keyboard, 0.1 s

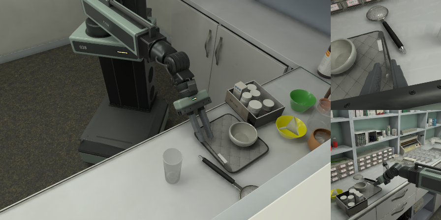R 122 652 504, 36 69 -63, -87 0 -50, 22. Camera 685, -1 72 69, 100 2 0

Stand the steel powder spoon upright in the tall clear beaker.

> f1
